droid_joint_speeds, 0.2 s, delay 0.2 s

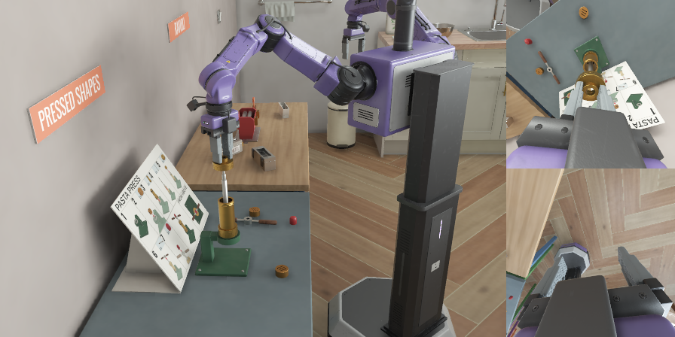R joints 132 9 -13 54 32 -93 12, 622 -387 378, 0 0 -100, 0 -100 0, 94. L joints 133 31 -102 94 81 -91 93, 69 708 352, 0 0 -100, -18 98 0, 28. Torso joints 803. Base. Camera -981 1351 873, 74 -53 -42, -59 -80 -4

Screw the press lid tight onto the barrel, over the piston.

[0.01, 0.00, 0.00, 0.01, 0.00, 0.01, 0.00, 0.00, -0.07, 0.09, 0.17, 0.06, 0.01, 0.23, -0.14, 0.81, 0.000, 0.000, 0.000, 0.00]
